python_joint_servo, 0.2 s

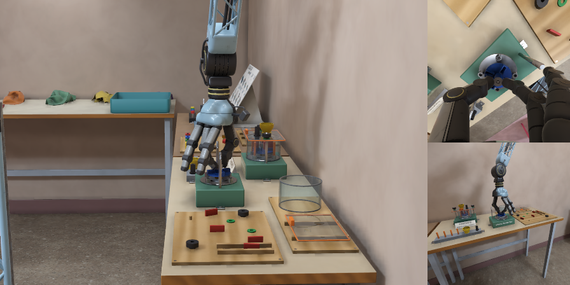R joints 38 80 26 113 69 -28 53, 529 -99 99, -1 0 -100, -88 -48 1, 15, tips 0 -22 175, 30 99 175, 0 17 176, -30 98 176. Torso joints 908. Camera 4 -1648 484, 31 93 -20, 95 -31 0
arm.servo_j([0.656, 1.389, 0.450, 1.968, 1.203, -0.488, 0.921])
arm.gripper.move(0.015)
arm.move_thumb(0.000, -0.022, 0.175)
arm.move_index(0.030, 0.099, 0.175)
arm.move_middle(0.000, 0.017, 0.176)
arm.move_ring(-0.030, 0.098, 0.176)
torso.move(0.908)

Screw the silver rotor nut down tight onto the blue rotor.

arm.servo_j([0.758, 1.444, 0.550, 1.973, 1.184, -0.601, 1.298])
arm.gripper.move(0.000)
arm.move_thumb(0.000, -0.005, 0.168)
arm.move_index(0.030, 0.097, 0.176)
arm.move_middle(0.000, -0.007, 0.165)
arm.move_ring(-0.030, 0.098, 0.175)
